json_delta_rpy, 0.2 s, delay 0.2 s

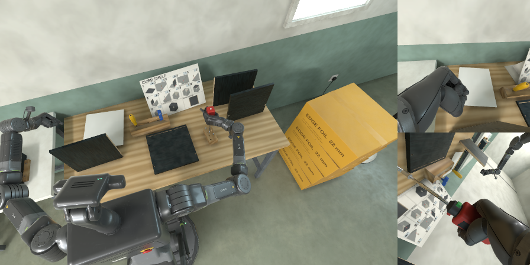R 512 -513 1038, 100 0 -1, 0 100 -3, 1, tips 15 32 121, 21 54 124, 5 42 117, -12 48 120, -28 91 109. L 645 286 1097, -5 -59 -81, -96 -19 19, 0, tips 21 -44 80, 18 -45 124, 6 -44 75, -10 -40 66, -22 -38 60. Base. Camera -184 -247 2033, 49 -15 -86, -31 -95 -2

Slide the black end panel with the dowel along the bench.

{"right": {"position": {"x": 0.1, "y": -0.2, "z": 5.8}, "grip": 0.00}, "left": {"position": {"x": 1.5, "y": -43.1, "z": 6.3}, "rotation": {"roll": 2.0, "pitch": -0.8, "yaw": -0.4}}}
